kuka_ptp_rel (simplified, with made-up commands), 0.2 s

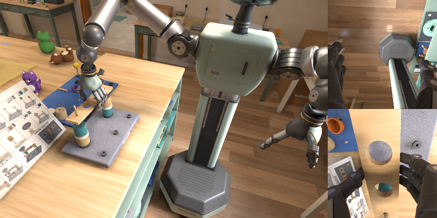R joints -1 125 -15 113 -62 21 23, 381 -549 1037, 1 -8 -100, -4 100 -8, 52, tips 0 -36 145, 23 34 146, 0 34 146, -23 34 146. L joints 143 49 -127 129 -74 29 -107, 415 250 1093, 0 0 -100, 0 -100 0, 126, tips 0 76 145, 23 -74 147, 0 -74 147, -23 -74 147. Torso joints 745. Base. Camera 980 -34 1611, -75 -22 -63, -33 94 7

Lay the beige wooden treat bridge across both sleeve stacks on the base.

R: PTP_REL {A1 -0.28, A2 -0.32, A3 -0.27, A4 0.23, A5 0.44, A6 -0.60, A7 0.22}
R: GRIP(37.7)
L: PTP_REL {A1 0.02, A2 -0.03, A3 0.03, A4 0.02, A5 0.00, A6 0.03, A7 0.05}
